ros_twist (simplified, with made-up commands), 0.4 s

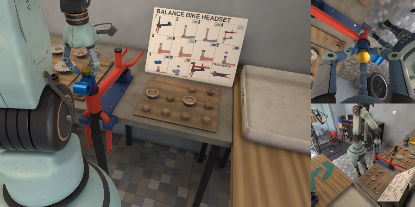R 275 123 215, 1 0 -100, -99 -15 -1, 43, tips 0 -30 147, 26 15 146, -26 15 147. Base. Camera -195 -296 598, 70 28 -66, 40 -92 4

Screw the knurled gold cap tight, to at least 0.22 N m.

twist: {linear: {x: 0.000, y: 0.001, z: 0.000}, angular: {x: 0.00, y: 0.00, z: 0.22}}
gripper: {position: 0.030}
thumb: {thumb_x: 0.000, thumb_y: 0.021, thumb_z: 0.000}
index: {index_x: -0.011, index_y: -0.007, index_z: 0.000}
middle: {middle_x: 0.018, middle_y: -0.009, middle_z: 0.000}
cmd_vel: {linear: {x: 0.000, y: 0.000}, angular: {z: 0.000}}
